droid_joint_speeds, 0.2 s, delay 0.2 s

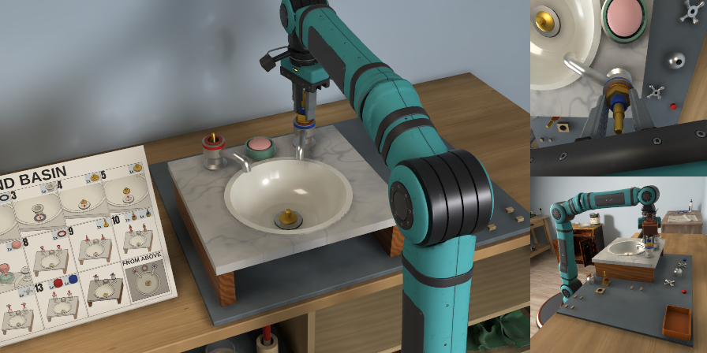R joints -3 4 84 0 92 72, 691 33 214, 0 0 -100, 93 36 0, 30. Camera -496 402 924, 79 -18 -58, -25 -97 -3

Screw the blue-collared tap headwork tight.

[0.00, 0.00, 0.00, 0.00, 0.00, 1.89, 0.87]
